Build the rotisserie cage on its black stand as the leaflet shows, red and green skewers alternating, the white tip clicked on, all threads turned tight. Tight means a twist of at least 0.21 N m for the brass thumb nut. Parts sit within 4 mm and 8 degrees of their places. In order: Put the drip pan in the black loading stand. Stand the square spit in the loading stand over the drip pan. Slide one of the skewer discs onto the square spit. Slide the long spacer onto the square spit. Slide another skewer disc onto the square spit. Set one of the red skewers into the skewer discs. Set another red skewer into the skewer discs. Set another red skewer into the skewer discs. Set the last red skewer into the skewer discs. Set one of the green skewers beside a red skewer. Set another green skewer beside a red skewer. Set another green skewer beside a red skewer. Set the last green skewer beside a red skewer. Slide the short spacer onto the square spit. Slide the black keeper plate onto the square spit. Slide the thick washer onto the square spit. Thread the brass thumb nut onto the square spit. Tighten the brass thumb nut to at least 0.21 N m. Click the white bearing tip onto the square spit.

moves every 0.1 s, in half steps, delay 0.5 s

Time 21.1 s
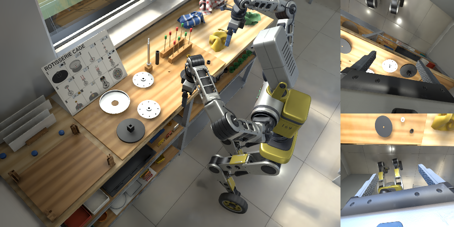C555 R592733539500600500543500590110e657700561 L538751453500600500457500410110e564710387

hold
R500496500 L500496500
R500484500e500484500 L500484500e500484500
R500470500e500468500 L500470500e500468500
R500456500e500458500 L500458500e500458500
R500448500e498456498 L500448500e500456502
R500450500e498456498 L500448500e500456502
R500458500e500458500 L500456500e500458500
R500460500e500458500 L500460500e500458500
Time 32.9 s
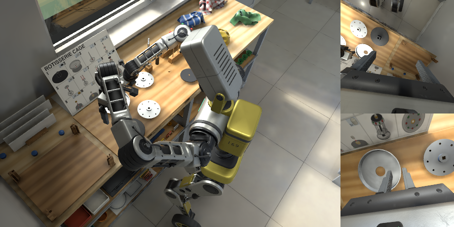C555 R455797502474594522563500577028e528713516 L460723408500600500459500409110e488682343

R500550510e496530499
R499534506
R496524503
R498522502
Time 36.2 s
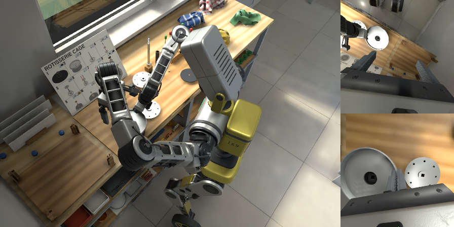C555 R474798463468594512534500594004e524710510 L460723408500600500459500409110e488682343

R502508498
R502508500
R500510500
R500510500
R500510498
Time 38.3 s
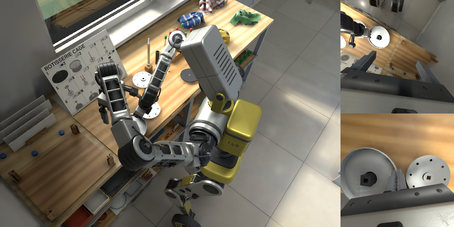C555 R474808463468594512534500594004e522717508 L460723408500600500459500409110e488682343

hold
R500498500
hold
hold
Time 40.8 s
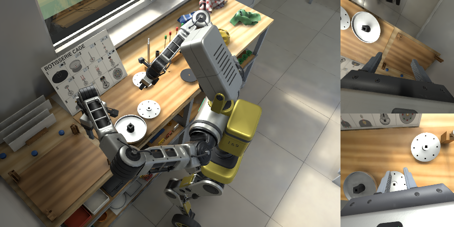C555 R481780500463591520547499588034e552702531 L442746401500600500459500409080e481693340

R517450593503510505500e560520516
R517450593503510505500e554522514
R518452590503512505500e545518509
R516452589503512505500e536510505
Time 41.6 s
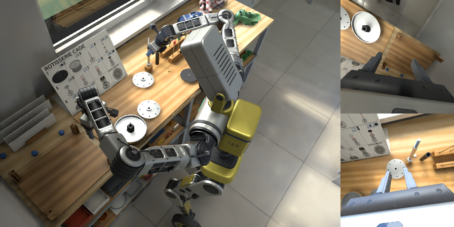C555 R489759540460586530560500580034e581708542 L442746401500600500459500409080e481693340

hold
hold
R491518506
R482534512
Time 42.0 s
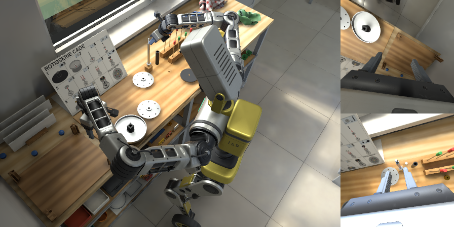C555 R491756551459585533563501577034e585710542 L442746401500600500459500409080e481693340

R479544517
R479544517
R481542516
R482536514
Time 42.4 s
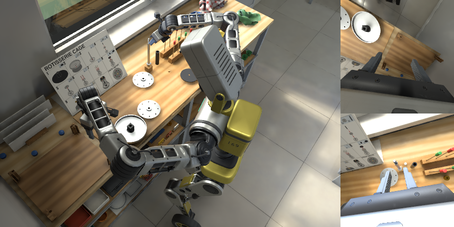C555 R491757552459585534564500577034e585710542 L442746401500600500459500409080e481693340

R486530511
R489522508
R493512506
hold
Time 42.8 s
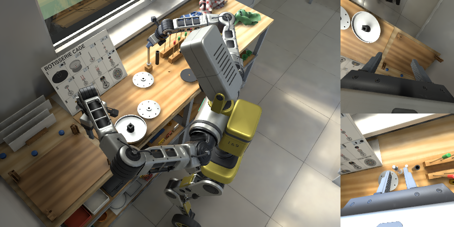C555 R486767556459585534564500577034e580712543 L442746401500600500459500409080e481693340

hold
R502500500500500500466
hold
hold
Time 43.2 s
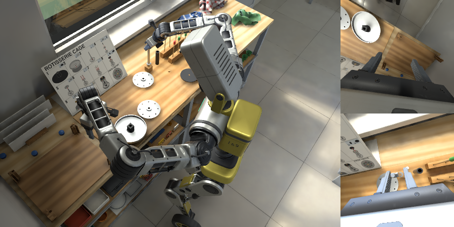C555 R484772558459585534564500577034e577713543 L442746401500600500459500409080e481693340

hold
hold
hold
R500478500
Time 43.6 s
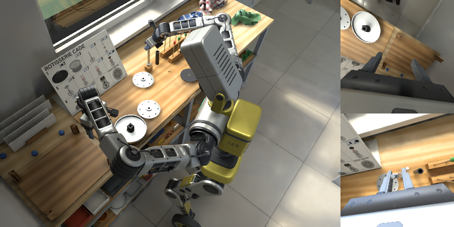C555 R484772558459585534564500577009e577713543 L442746401500600500459500409080e481693340

R500454500e503480495
R500430498
R498420490
R494436458
R487464425
R485484405
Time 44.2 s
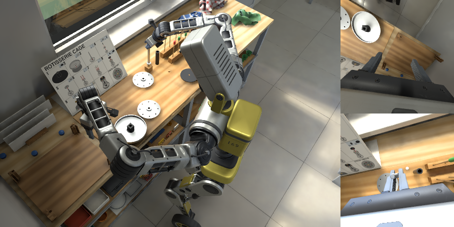C555 R484769558459585533564500577010e577713543 L442746401500600500459500409080e481693340

R484494399e464472485
R485498397e460470482
R485498395e455470479
R483498395e448472474
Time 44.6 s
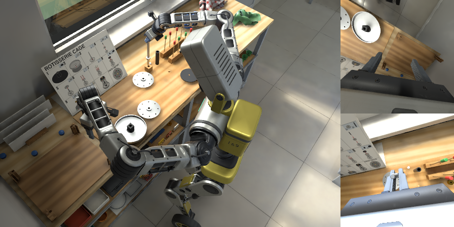C555 R483755552459585533564500577010e577708541 L442746401500600500459500409080e481693340

R483498397e443472469
R485498397e440474463
R485498397e438474457
R485498395e437476452
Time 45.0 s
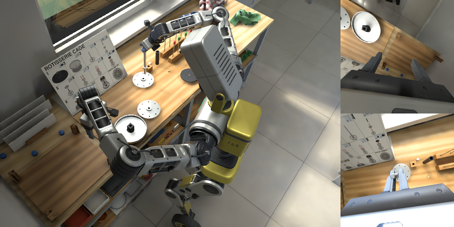C555 R479754527459585534564500577010e567700537 L442746401500600500459500409080e481693340

R485498395e436478446
R483498397e437480439
R483498397
R485498397
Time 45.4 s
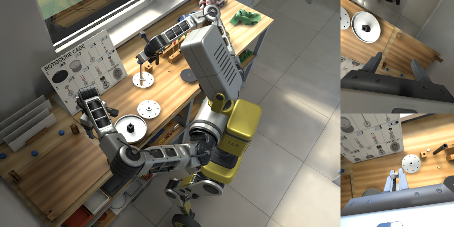C555 R476754507460585534564500577010e558696531 L442746401500600500459500409080e481693340

R485498397
R483498397
R483496395
R486496401500502502500
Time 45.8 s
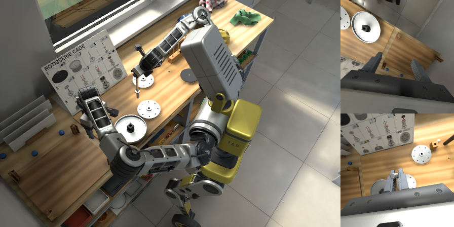C555 R472754481459585534564500577010e540690516 L442746401500600500459500409080e481693340

R488500411
R492510438
R496520470e488506472
R498514492e498502490
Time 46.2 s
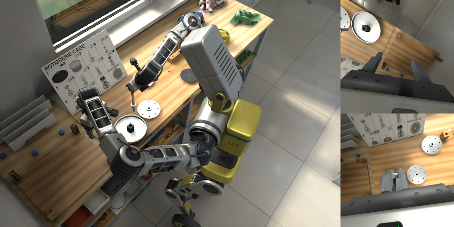C555 R468753459460585534564500577010e528689499 L442746401500600500459500409080e481693340

Re500500498
R500498500
hold
hold
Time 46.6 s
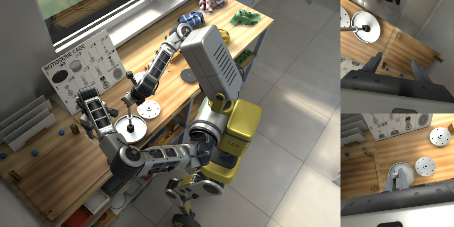C555 R466755445459585534565500576010e523691487 L442746401500600500459500409080e481693340

R500502500
R500506500500498500500
R502510500
R502510502
R500508500
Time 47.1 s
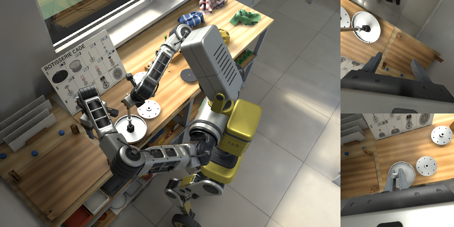C555 R466756445459585534564500576010e523691486 L442746401500600500459500409080e481693340

R500508500
R500510500
R500512500
R500510500
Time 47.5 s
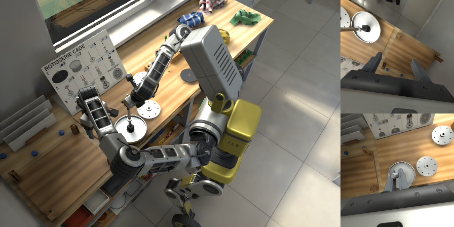C555 R466758445459585534564500577010e522691487 L442746401500600500459500409080e481693340

R500510500
R500510500
R500508500500500500500
R500508500
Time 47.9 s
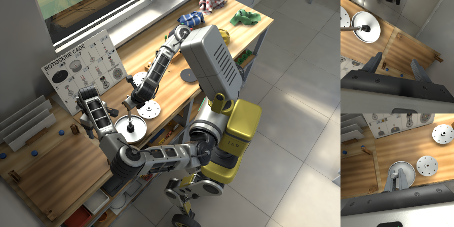C555 R466760445459585534564500577010e522692487 L442746401500600500459500409080e481693340

R500510500
R500510500
R500510500
R500510500
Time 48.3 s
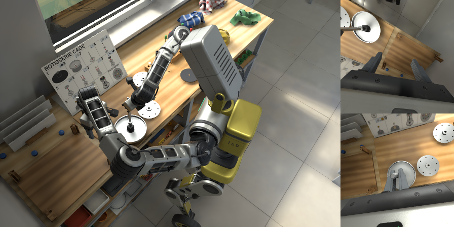C555 R466762445459585534564500577010e521693487 L442746401500600500459500409080e481693340

R502510500
R502510500
R500508498
R500508498
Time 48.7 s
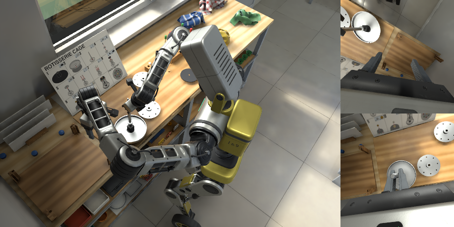C555 R466765445459585534564500577010e521695487 L442746401500600500459500409080e481693340

R500506500
R500504500
hold
hold
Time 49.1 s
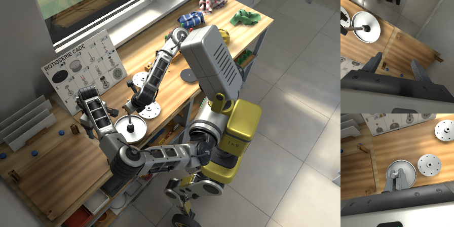C555 R466767445459585534564500577010e520696486 L442746401500600500459500409080e481693340

R500502500500500500518
hold
hold
hold
R505488497
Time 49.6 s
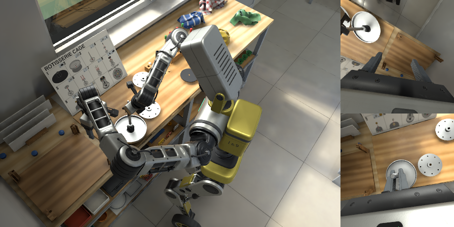C555 R466768445459585534564500577010e520696486 L442746401500600500459500409080e481693340

R514470489
R526446478
R537426472498500500500
R545438493488512502516
